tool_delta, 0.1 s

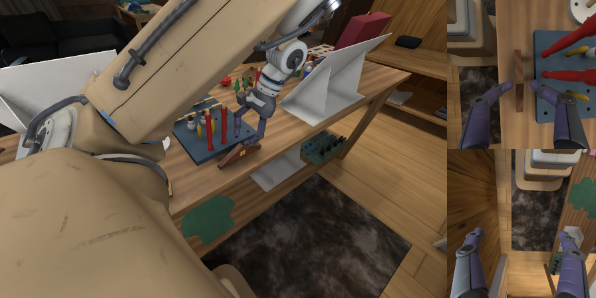R 369 231 -41, 0 100 0, -57 0 82, 126, tips 0 -74 146, 0 74 147. L 56 348 398, -34 93 -10, -57 -12 81, 29, tips 0 23 146, 0 -23 146. Base. Head 55 45. Camera 442, 0 71 70, 100 0 0

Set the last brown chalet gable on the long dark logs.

R500500500500500500500i500500500 L499500503500500500499t500499500i500500500 B500500500
